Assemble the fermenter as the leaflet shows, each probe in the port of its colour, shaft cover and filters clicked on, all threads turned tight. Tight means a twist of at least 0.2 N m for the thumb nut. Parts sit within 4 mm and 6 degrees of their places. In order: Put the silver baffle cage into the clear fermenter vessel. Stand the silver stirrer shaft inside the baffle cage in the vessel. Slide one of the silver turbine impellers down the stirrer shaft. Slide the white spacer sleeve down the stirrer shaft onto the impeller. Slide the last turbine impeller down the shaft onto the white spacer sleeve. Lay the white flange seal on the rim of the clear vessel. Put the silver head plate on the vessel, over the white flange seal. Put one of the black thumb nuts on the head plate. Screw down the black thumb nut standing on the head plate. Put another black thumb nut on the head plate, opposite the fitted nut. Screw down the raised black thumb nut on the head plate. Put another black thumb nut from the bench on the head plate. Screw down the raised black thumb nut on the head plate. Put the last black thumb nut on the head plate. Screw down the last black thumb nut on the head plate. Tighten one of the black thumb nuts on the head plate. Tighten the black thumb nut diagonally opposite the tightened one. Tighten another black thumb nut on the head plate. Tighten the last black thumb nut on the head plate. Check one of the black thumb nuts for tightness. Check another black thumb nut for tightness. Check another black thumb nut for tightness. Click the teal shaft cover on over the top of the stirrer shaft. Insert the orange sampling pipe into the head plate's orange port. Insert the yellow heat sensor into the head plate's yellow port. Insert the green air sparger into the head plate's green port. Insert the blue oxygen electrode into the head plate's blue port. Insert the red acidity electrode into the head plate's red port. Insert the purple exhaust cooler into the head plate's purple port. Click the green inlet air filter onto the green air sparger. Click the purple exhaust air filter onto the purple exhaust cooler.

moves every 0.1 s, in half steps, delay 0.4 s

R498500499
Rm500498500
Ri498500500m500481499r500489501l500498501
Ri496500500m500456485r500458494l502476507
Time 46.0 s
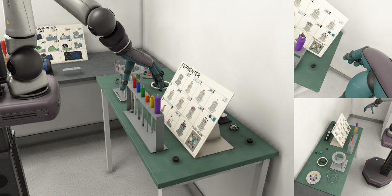C526 R495588456500600500596500529096t515488623i521606624m504606625r487607622l472604602e400492477

Ri495500500m502445462r502437467l506446496
Rm502459456r503449447l507439468
Ri498500500m502482469r502477457l505461455
Rl501489465
Rm500499494r500500496l500500486
Rm500500495r500500498l501500497
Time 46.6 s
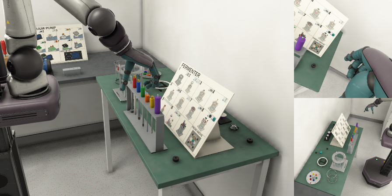C526 R495588456500600500596500529076t515488623i517605624m505553599r488550603l476563606e401492477

Rr500500498l501500498 B504502500
Rr500500498 B514507500
Rr500500498l500500498 B528513501
Rr500500498 B541519501
Rl500500499 B549524501
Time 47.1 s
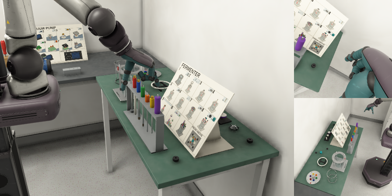C526 R495588456500600500596500529072t515488623i515605624m506543575r490540570l479538563e401492477

R503500505l500501499 B553526501
Rr500501499 B552525502
B546522502
B537517501
B525512500
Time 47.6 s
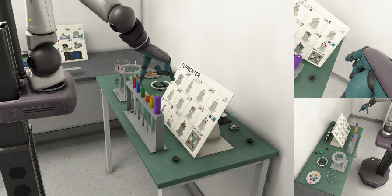C526 R510588471500600500596500529072t515488623i515605624m506543574r490539567l479538561e414492489

B511505500
hold
hold
hold
hold
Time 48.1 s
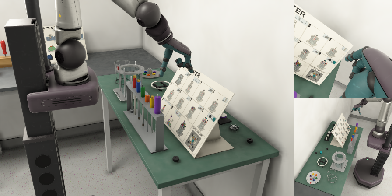C526 R527588487500600500595500530072t515488623i515605624m506543574r490540566l479539560e431492506

hold
hold
hold
R494504523t500504501i500496501
R489510551t500512501i500489501
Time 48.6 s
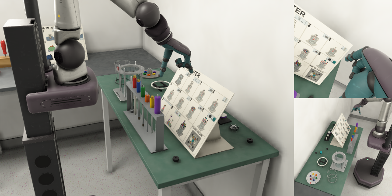C526 R526588486500600500595500530072t515488623i515605624m506543574r490540566l479539560e432492506

R482516588500498500500t500512501i500487501
R476520617t500513500i500487500
R471524636t500512500i500488500
R469526645500498500500t500506500i500494500
R469528648t500506500i500495500
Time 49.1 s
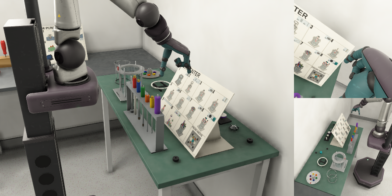C526 R525589490500600500595500530060t515496624i516597625m506543574r490540566l479539560e431491507

R469528648t500508500i500492500r500500499l500500499
R469528648t500503500i500498500
R470528646500498500500t500508500i500492500m500500499
R472526635t500498500i500503500m500500501l501500500
R476522623t500498500m500500501r500500501
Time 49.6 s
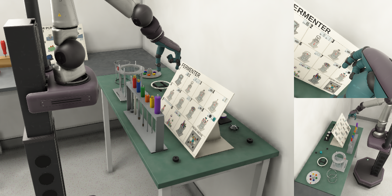C526 R520594517500600499595500531039t515509624i516583625m506543574r490540566l479539560e424491512

R477520613503498500500
R478518612
R477518610
R474520616
R471522626501500498500
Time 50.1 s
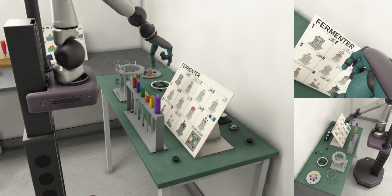C526 R515599543499600499595501532035t515512624i516581625m506543575r490540566l479539559e424491511

R468526637
R463528643501498498500e575514551
R457528646e573518563
R453528645e571522571
R449528644501498498500
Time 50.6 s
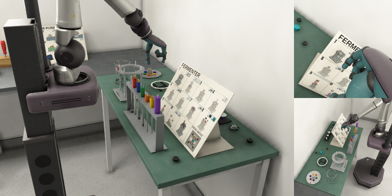C526 R509603566499600499594501533036t515512624i516582625m506543575r490540566l479539559e434492511

R447528643
R443528642501498498500
R440528639501498498500
R437528637
R434528637e535552602
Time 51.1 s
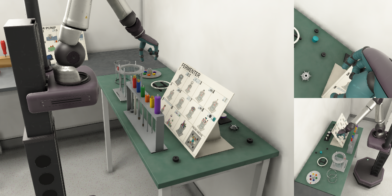C526 R501609594499600499594501534036t515512624i516582625m506543575r490540566l479539559e449495522

R432528636501498498500e529558604
R431528635
R429530633
R429530633502498501500
R428530635502498501500
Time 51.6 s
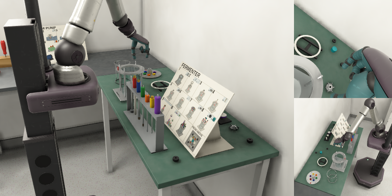C526 R490615622500600499594500535036t515512624i516582625m506543575r490540566l479539559e458503541

R429528633
R429528633e477590603
R429528633501496498500e470596600
R429532631e464604597
R432534623
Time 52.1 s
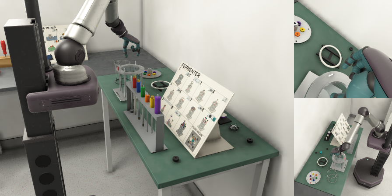C526 R476621649500600500593501536036t515512624i516582625m506543575r490540566l479539559e460516562

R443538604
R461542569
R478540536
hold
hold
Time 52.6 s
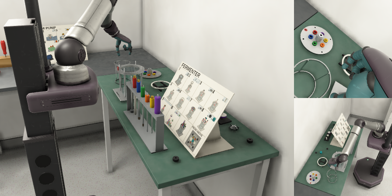C526 R463627674500600499593500538036t515512624i516582625m506543575r490540566l479539559e454534581

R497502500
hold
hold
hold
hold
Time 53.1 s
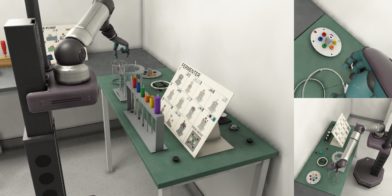C526 R459633681500600500593500538036t515512624i516582625m506543575r490540566l479539559e449544588

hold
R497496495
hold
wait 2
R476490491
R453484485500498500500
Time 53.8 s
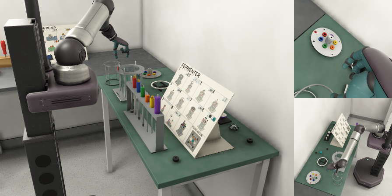C526 R459633681500600500593500538036t515512624i516582625m506543575r490540566l479539559e449545588

R423478478
R408478473
R421496476
R446514484
R472520490499500502500e498514506
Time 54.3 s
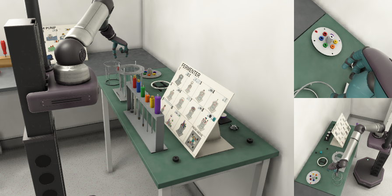C526 R457632681500600500592500538036t515512624i516582625m506543575r490540566l479539559e448543588

Re503514505
hold
R500500497
hold
hold
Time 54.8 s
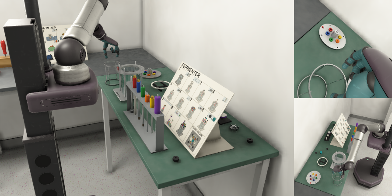C526 R444632677500600500592500539036t515512624i516582625m506543575r490540566l479539559e442540588

hold
R500514497
R500528497
R500542497503498500500
R498544499
R498542496
R498536496
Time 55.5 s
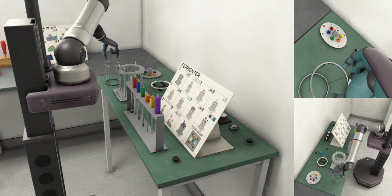C526 R443633677500600500592501539036t515512624i516582625m506543575r490540566l479539559e443541588

R500524497
Rt500494500i500506500
Rt500482500i500517500
Rt500481500i500518500
Ri500513499
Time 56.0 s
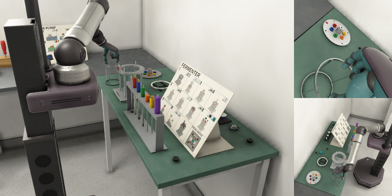C526 R443641677500600501592500539036t515512624i516582625m506543575r490540566l479539559e443545590

Rt500483497i499516497
Rt500480495i499518495
Rt500478494i499520494
Rt500475493i499523493
Rt500473492i500525492
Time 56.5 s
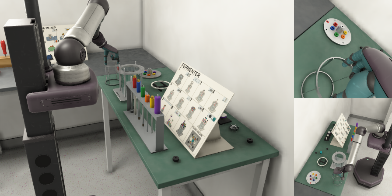C526 R443643677500600501592500539046t515505627i516589628m506543575r490540566l479539559e443546590

R498500499t500471491i500528490
Rt500469490i500531489
R497500497t500468490i499533488
Rt502467490i499535486
Ri499537485
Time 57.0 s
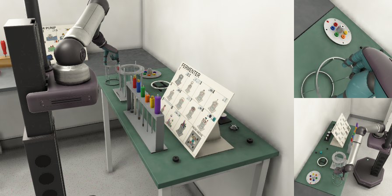C526 R443643677499600501592500539047t515505626i515589628m506543575r490540566l479539559e443546590

Rt499466489i500539483
Rt499465488i500541481
Rt500463487i500542480
R500496497t499462486
R500476497t499460485
R500452497t498459483
R500426497t498457481
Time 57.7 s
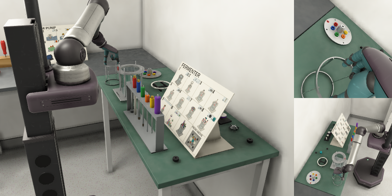C526 R443643677499600501592500540046t516506626i516590628m506543575r490540566l479539559e443546590

R500412497t500456480
R500404497i499542480
R500402497e504462480
R500402497t500457481e505466481
R498402496
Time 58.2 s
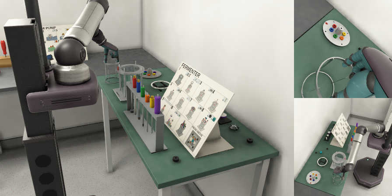C526 R443638677500600501592500540047t515505627i516589628m506543575r490540566l479539559e443543589

R499402494t500458482
R503402490500498500500
R510404482499494502500t500458482
R518406476497488500500i500542480
R527410460499480502500
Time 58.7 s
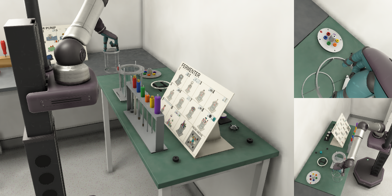C526 R443620677500600501592500539047t515505627i515589628m506543575r490540566l479539559e443534584

R537416445497472503500t500458482e544436428
R558426423496462505500t501458482e560426402
R572436404496452505500e569424381
R583452390493446505500e572426365
R588464381493440505500t501458483e568436357
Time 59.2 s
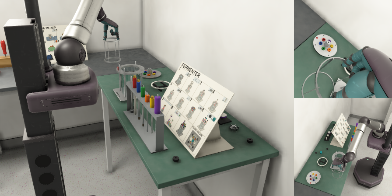C526 R446602674499600500590501544047t515505627i515589628m506543575r490540566l479539559e445525577

R589472376493438505500e564450356
R590482378495438506500e562466359
R581506388495444506500t500457482e561486382
R568534405496454505500e560502412
R545550436497468503500t500457482e548512448
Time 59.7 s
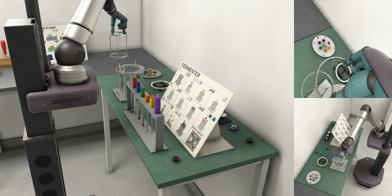C526 R459591657497600496572505569046t516505627i516589628m506543575r490540566l479539559e458510554

R523552462t500457482
R510536482
R502520491
hold
Rt501456481
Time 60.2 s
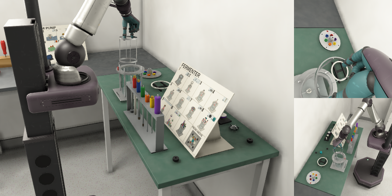C526 R475593637496600491544510590047t517505627i516589628m506543575r490540566l479539559e470506533

hold
hold
hold
R501506498500496503500
R504514498500494503500t500457482
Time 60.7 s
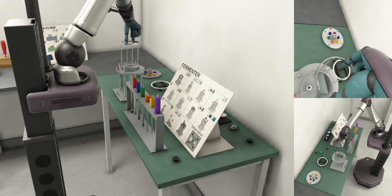C526 R476598635496599491540510591047t517505627i516589628m506543575r490540566l479539559e472508532

R506520499
R504520501502496501500
R502516504t500457482
R502514504503500500500t499457482
R500514500504500498500
R496516492508500496500t500457482i499542480
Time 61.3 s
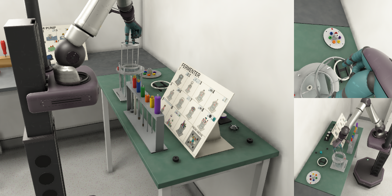C526 R477600635495599491538511592046t517505627i516589628m506543575r490540566l479539559e474509532

R493518486511500496500
R491518482512500495500
R491518480512500495500
R491516480512500495500
R493510484
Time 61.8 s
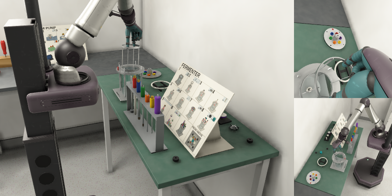C526 R477604636495600492538509592047t516504627i516589628m506543575r490540566l479539559e474510534

hold
hold
hold
Rt500456481
hold
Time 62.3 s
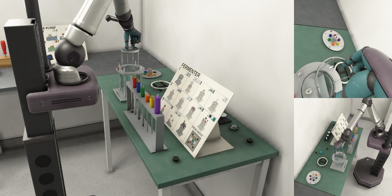C526 R476607633498600500538501593047t516505627i515589628m506543575r490540566l479539559e469506533

Rt501456481
hold
R498504499
R498522499
R497546497
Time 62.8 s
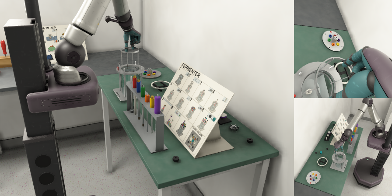C526 R476608633499600501538500593047t516504627i515589628m506543575r490540566l479539559e468506532

R498572496e498516550
R497590497e491518565
R497600497e486522577
R497598497i500542480e487528575
R497582497
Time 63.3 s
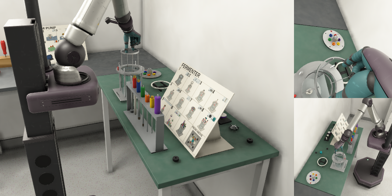C526 R476610633499600501538500593047t517504627i515589628m506543575r490540566l479539559e468506534

R498564496
R498550496500502500500
R498542496
R498536496
R498530499
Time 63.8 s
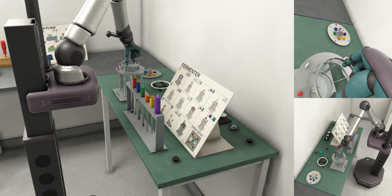C526 R476629633498600500538500593047t517504627i516589628m506543575r490540566l479539559e467511547

R498518499
hold
hold
hold
hold
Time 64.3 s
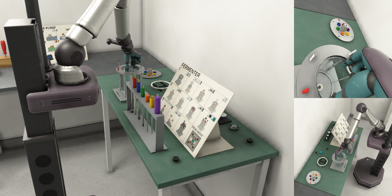C526 R476638633498600500538501592047t517504627i516589628m506543575r490540566l479539559e473517551

Rt499481494i499516494
Rt498496497i499503497
Rt498499498i499500498
Rt499504498i500498499
Rt500501500i500499500
Rt500514500i501482499m500500498r500500498l500500499
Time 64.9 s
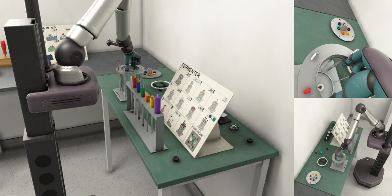C526 R476639633498600500538500592047t517504627i516588628m506543575r490540566l479539559e474518551

Rt502531496i503466494m500500497r500500497l500500497
Rt500502500i500501500m501500500r500501500l500500501
Rm500500501r500500501
Rt499484501i498520502l500500502
hold
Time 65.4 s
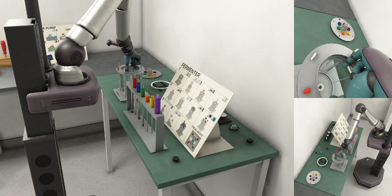C526 R476639633498600500538500592040t515508625i515582626m506543574r490540566l479539559e474518551

hold
R498492496
R498474496
R498454496e450460495
R500432497
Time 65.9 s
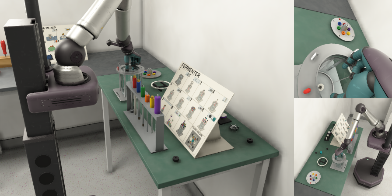C526 R476639633498600500538500592038t515511625i515583625m506543574r490540566l479539560e474518551

R498422499
R498426499
R498444499
R500466497
hold
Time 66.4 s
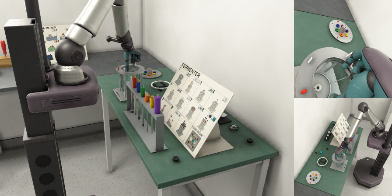C526 R476632633498600500539501592038t515510625i515583625m506543574r490540566l479539560e468513550

R497492497
hold
hold
hold
R499494476495514496500t500510500i500491500
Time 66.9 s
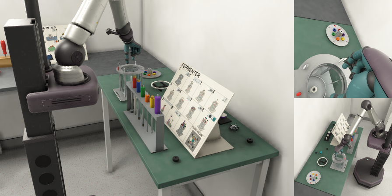C526 R476624633498600500538500592038t515510625i515583625m506543574r490540566l479539560e464508545

R500490453489528491500t500514500i500488500
R501484426482544488500t500513500i500488500
R502480409479554485500t500506500i500493500
R503478399474562484500t501508498i501490498m500500499r500500499l500500499
R504476394473566483500t500503500i500496500m500500501r500500501l501500500
R504476394473566483500t501509498i501490498m500500499r500500499l500500499
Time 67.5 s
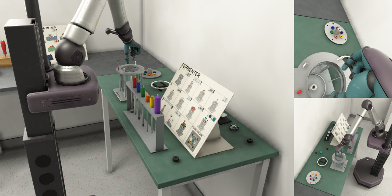C526 R476623631500600498543502590027t515518625i515576625m506543574r490540566l479539560e461506545

R505478393473566483500t502521493i503479493m500500497r500500497l500500498
R505478393471566484500t500504499i500497499m500501500r500501500l501500500
R505478393470568483500t499492502i498509503m500500502r500500501l500500501
R505478393470568483500r500500502
R505480393470566483500l500500501
